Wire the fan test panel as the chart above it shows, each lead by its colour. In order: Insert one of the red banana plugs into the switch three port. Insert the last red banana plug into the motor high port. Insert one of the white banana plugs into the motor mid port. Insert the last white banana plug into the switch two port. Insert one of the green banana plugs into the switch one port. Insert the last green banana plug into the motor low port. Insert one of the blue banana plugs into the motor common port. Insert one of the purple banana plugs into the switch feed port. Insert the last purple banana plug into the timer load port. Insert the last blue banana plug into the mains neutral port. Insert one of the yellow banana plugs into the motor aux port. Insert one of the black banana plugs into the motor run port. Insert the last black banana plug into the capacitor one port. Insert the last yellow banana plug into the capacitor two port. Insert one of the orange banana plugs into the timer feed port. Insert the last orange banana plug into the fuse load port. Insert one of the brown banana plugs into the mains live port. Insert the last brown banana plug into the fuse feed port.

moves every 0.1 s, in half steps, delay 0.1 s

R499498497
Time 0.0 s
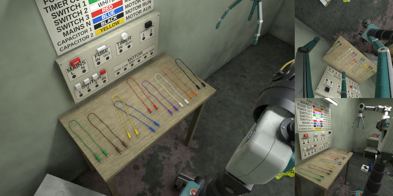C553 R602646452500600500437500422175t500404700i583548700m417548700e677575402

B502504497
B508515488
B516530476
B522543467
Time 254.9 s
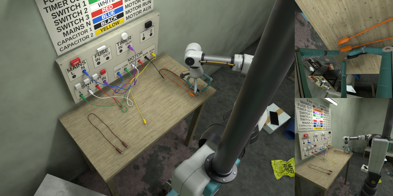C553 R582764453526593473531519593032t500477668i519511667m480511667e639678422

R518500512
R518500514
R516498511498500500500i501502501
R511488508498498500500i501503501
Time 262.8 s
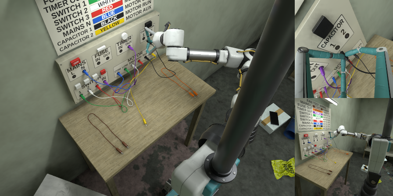C553 R504701497460563567555575463005t500496664i511504668m489504668e620677433

hold
hold
hold
hold
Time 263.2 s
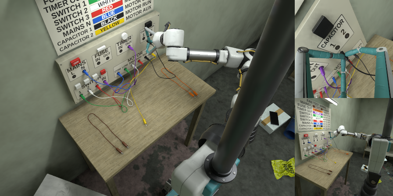C553 R504701497460563567555575463005t500496664i511504668m489504668e620677433

R493498507
R485500515500498500500
R482502519
R483502515
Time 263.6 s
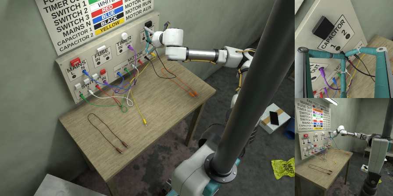C553 R502701499460563567555575463005t500496664i511504668m489504668e618677434

R492500509
R495498503
R496498499
R496496497
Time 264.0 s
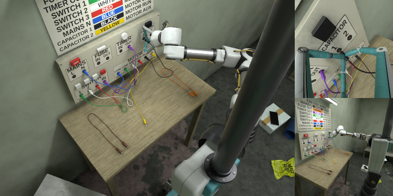C553 R501702500460563567556575463005t500496664i511504668m489504668e617677434

R496496497504498503500
R498496498507498506500
R500496500518496514500
R500496500526492522500
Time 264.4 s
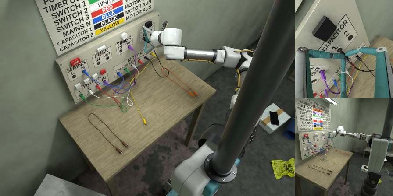C553 R500701501457559568554577466006t500496664i511504668m489504668e618678434

R500498498531490529500
R499498496533490529500m512496493
R499498494524492521500t500502499i487497492
R497498493
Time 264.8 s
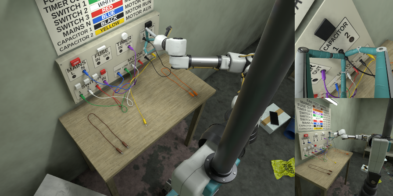C553 R500700501447541574543588482006t500496664i511504668m489504667e626682430

R497496495507496506500
Ri487497493
R499496496
hold
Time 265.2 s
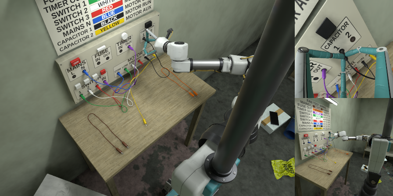C553 R500700501445538574542590485006t500496664i511504667m489504667e628682429

hold
hold
R496494499t500505497i484495491m515495491
R493492503
R491492506t500505497m516495491
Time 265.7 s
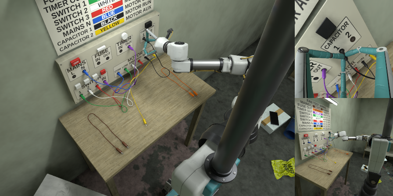C553 R499700501445538574542590485005t500496664i511505667m489504667e627682429

R490492508e493494505
R490494510
R492494509
R490496508
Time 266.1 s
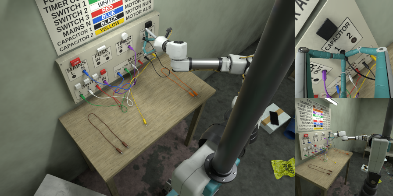C553 R498699503445538574542590485005t500497663i511505667m489505667e626682430

hold
R491498504t500503499
hold
hold
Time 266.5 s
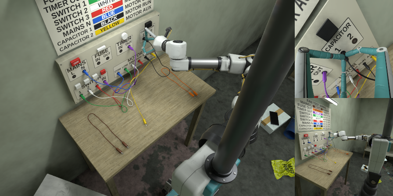C553 R498700503445538574542590485005t500498663i511505667m489505667e625682430

hold
R496496499i484494490
hold
hold
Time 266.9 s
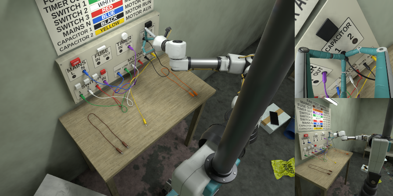C553 R497700504445538574542590485005t500497663i511505667m489505668e625682430

hold
hold
hold
hold
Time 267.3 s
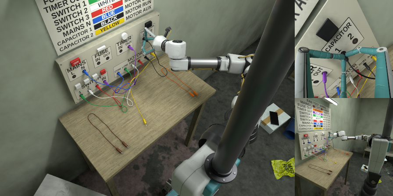C553 R497700504445538574542590485005t500497663i511505667m489505668e625682430

hold
R498496502
hold
R495496503
R493496503
hold
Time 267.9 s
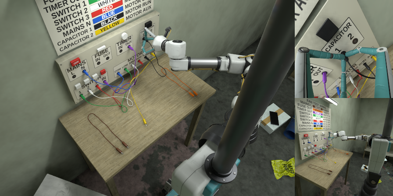C553 R497700504445538574542590485005t500498663i511505667m489505667e625682430

hold
R495496505
hold
Rt500501500i483494490
hold
Rm516493491
R495496503
Ri487495493m513495493
R498496502i495498498m505498498
R498496500t500499500i500500501m500500501
Rt500498500i501500500m499500500
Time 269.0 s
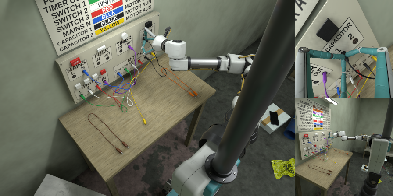C553 R497699504445538574541590485005t500498662i511506667m489506667e625682430

R500498498t500497500i502501500m498501500
Rt500497500i502502500m498502500
R506498491498500500500t500492501i505504500m495504500
R518490471492498498500t500485503i509505500m492505500
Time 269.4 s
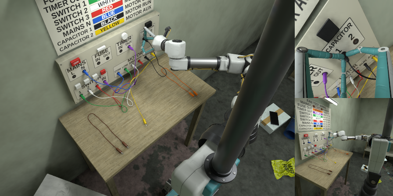C553 R497699504445538574542590485011t500494662i513507667m487507668e625682430

R531480449481496494500t500486504i506504500m494504500
R540474422462492488500t500491503i502502500m497502500
R540480402442488482500
R535490387424484474500
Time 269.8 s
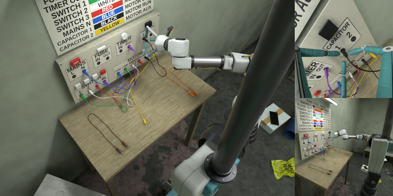C553 R502698497445548568545586476032t500479667i520512667m480512668e630676428

R528506373411482468500t500499501
R518516363399486463500
R510524363392504468500
R502528372392528470500
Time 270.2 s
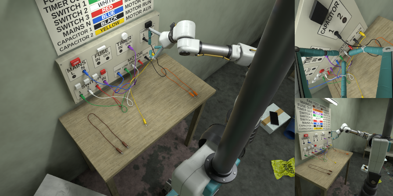C553 R506701480449576540557565449033t500477668i520512667m480511668e628671430

R499532385396554469500e415482536
R494536397405570464500e420486531
R494538407415584458500
R493538413426590454500
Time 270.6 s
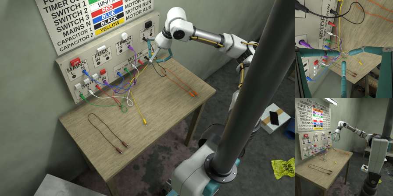C553 R508708457469595496544510411033t500477668i519512667m480511668e612667436

R492540417435596448500
R492542421444598444500
R489544424453600439500
R488544428460600435500e441500510
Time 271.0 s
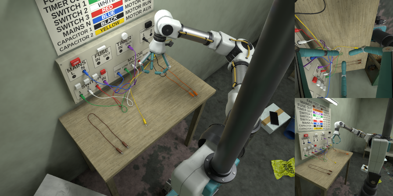C553 R508715443487595473492472404033t500477668i519512667m480511668e602668439

R488546430469602432500e443498509
R489546432476602430500e445496507
R489546434482604429500
R488548436488604428500
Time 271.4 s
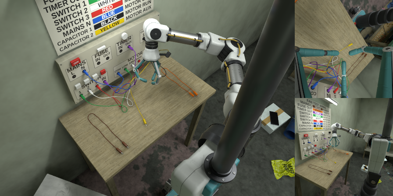C553 R507722431502591459435470430033t500477668i519512667m480511668e593667440

R488548436494604427500
R488550436499604426500
R488552438504606429500e475498501
R488554438510608433500e482496500
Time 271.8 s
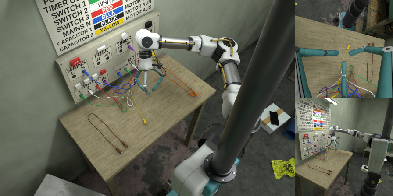C553 R506729423511587452404496472033t500477668i519512667m480511668e588668441

R490556441515608436500e490494500
R487558442517608436500e490498500
R486562446517608438500e485502501
R485566452517608438500e484504501
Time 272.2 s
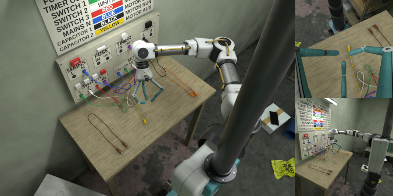C553 R504739413514586450413534535033t500477668i519512667m480511668e584667441

R484574458516606440500e482508500
R482576466516598444500
R482576478513576458500
R484566489510552471500
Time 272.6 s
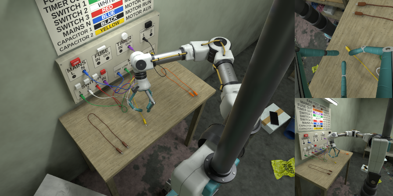C553 R501750407514585450458551575033t500477668i519512667m480511668e581668441

R489546496505530485500
R494526499
R498510500501506496500
hold
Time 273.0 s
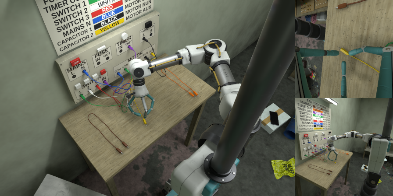C553 R500757406513585450477552582033t500477668i519512667m480511668e579670441

hold
hold
R503510484502494500500t500501500i499499500m501499500
R506524473502488500500t500505500i496497500m504498500
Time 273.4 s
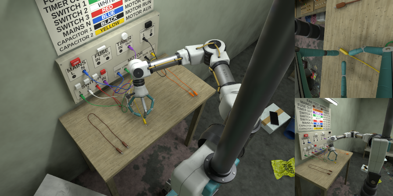C553 R500758406514585450478552582033t500477668i519512667m480511668e578671441

R504534468502486500500t500505500
R504534472502488500500t500505500i496498500m504498500
R504528482t500505500i496498500m504497500
R502520490t500505500i496498500m504497500
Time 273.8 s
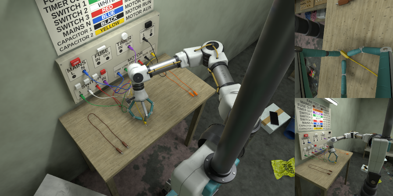C553 R500762403516586451473551581023t500483668i515509667m484509667e576673441

R501512494t500505500i496498500m504498500
R501506496t500505500i496498500m504498500
Rt500501500i496498500m501500500
Rt500502499i498499499m502499499
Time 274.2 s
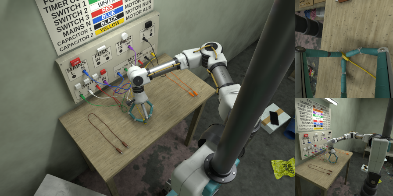C553 R501765402517586452472551581012t500488668i511506668m488506668e576674440

R500506498t500504497i496498497m505498497
hold
hold
Rt500502500
R500496498
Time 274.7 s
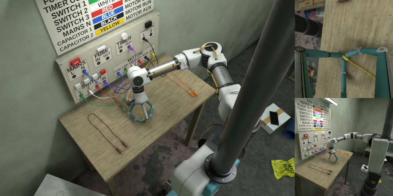C553 R501765402517586452472551581010t500489665i510505667m489505667e576674440

R500490498
R500480498e504486501
R501468496
R501460496i494499497m506498497
R501456496t500501500i493499496m507498496
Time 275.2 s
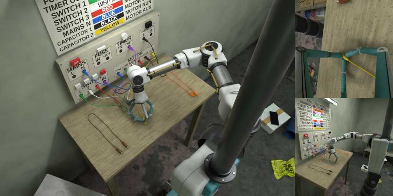C553 R501762402517586452472551581009t500491665i511505667m489505667e576671441

R500466498t500502500i492498496m508497496
Ri491498495
Rt500502499i490498495m510497495
Rt500502499i489497494m511497494
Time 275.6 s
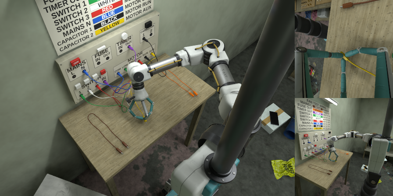C553 R501758402517586452472551581008t500492665i510505667m489505667e577670441

hold
hold
R506472499499494504500
R513446505496484509500t500501500i488498494m512497494
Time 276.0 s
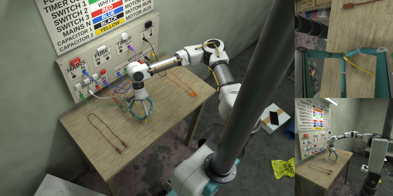C553 R501757402517586452472551581008t500492665i510505667m489505667e577670441

R522416521491460523500
R531402539487436536500
R535400558485416546500i488498493m512498494e549476500
R535406570487404553500t500500501e545480499
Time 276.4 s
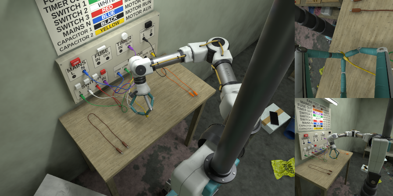C553 R504746406516586452449549570008t500493665i510505667m489505667e584666441

R534414574495398554500e541482498
R533420578505396556500e544482497
R531424578514394554500
R531430578522394551500
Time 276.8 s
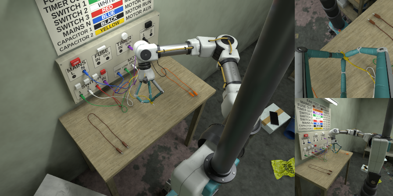C553 R509733418515590458409529530008t500492666i510505667m489505667e591663440

R529434577527392548500i488499493
R529438579532392545500
R528440581537392540500t500499501e564492488
R526444583541392537500m512499493e568492485
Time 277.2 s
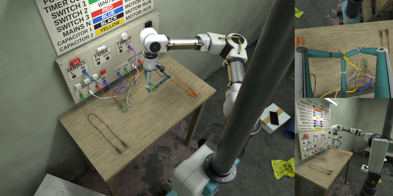C553 R513723432508597478403503477008t500492666i510505666m489505667e600661439

R526446583545394532500e573492482
R526448585547394528500
R525452587550394524500
R525454589555394521500
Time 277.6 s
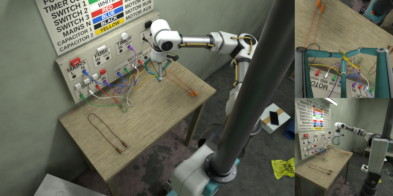C553 R516717445497600500426498433009t500491666i510506666m489505667e608660437

R522456592560396518500m513499493
R521458596564398515500
R518460602567400514500
R517462608571402512500
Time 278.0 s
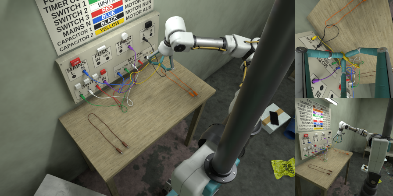C553 R519709464477594526478521405009t500491666i510506666m489506667e625663431

R513466617577406512500
R507470628579412512500
R496476638574428515500
R484484640563446519500
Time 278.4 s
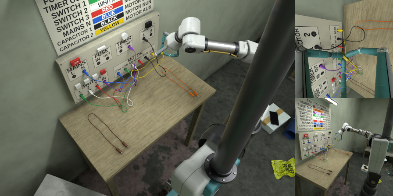C553 R519703484454578542521556420009t500491666i510506666m489506667e638667423

R473494621543466517500
R469500594e483502513
R472502558e476502516
R479500531e481500512
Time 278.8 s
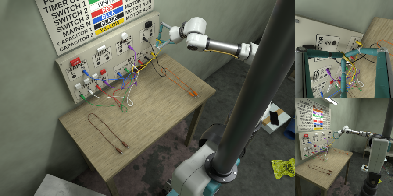C553 R514702503439564548530574439009t500491666i510506666m489506667e637668424

Re491502506
hold
hold
hold
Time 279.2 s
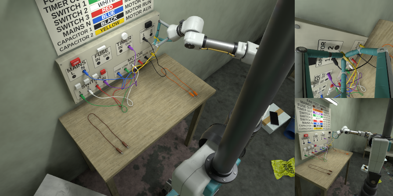C553 R513702506439563548529575440009t500491666i510506666m489506667e636668425

hold
R493498507
R485502515
R482504519
R483504515
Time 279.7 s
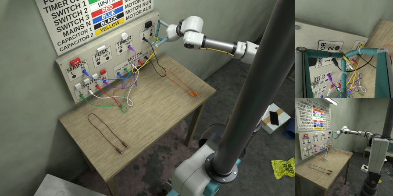C553 R512702507439563548529575440009t500491666i510506666m489506667e635668426

R489500506
R494496501t500499501
R496496499
R500498500i488498494
